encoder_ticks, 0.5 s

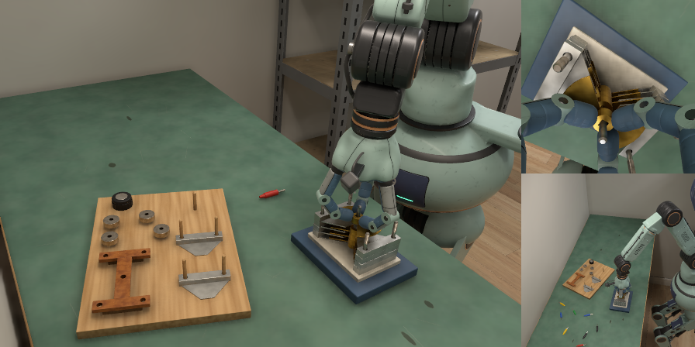R joints -19 16 116 -7 39 122, 385 133 73, 1 -2 -100, -13 -99 2, 11, tips 0 -18 132, 10 6 132, -10 6 132. Torso joints 223. Base. Camera 890 457 497, -59 -62 -52, -74 67 3
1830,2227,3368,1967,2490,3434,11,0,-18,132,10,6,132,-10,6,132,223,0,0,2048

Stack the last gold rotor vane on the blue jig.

1832,2243,3373,1964,2469,3437,0,0,-9,126,-3,-1,122,2,0,123,223,0,0,2048
